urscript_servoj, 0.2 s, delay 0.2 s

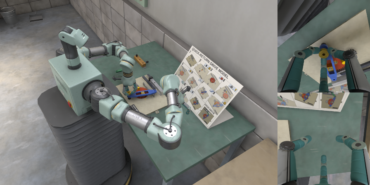R joints 83 75 -73 129 -144 117 -39, 421 -394 134, 30 -15 -94, -60 -79 -7, 75, tips 0 -46 147, 39 23 146, -39 22 146. L joints 76 6 -81 122 -145 130 145, 322 -34 60, 0 0 -100, 20 98 0, 23, tips 0 19 147, 17 -10 146, -17 -9 147. Torso joints 368. Base. Camera -235 -896 1057, 43 57 -70, 80 -60 -1
servoj([1.4553, 1.3116, -1.2796, 2.2562, -2.5054, 2.0432, -0.6891]) # right
rq_move(121) # right
set_thumb([0.000, -0.046, 0.147]) # right
set_index([0.039, 0.023, 0.146]) # right
set_middle([-0.039, 0.022, 0.146]) # right
servoj([1.3340, 0.1134, -1.4108, 2.1269, -2.5324, 2.2736, 2.5252]) # left
rq_move(214) # left
set_thumb([0.000, 0.019, 0.147]) # left
set_index([0.017, -0.010, 0.146]) # left
set_middle([-0.017, -0.009, 0.147]) # left
set_torso([0.368])
set_base([0.000, 0.000, 0.0000])

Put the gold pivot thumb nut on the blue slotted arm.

rq_move(120) # right
set_index([0.040, 0.023, 0.146]) # right
set_middle([-0.039, 0.023, 0.146]) # right
servoj([1.3262, 0.1123, -1.4259, 2.1263, -2.5444, 2.2681, 2.5292]) # left
rq_move(241) # left
set_thumb([0.000, 0.011, 0.143]) # left
set_index([0.008, -0.004, 0.142]) # left
set_middle([-0.006, -0.002, 0.142]) # left
set_base([0.000, 0.000, 0.0001])
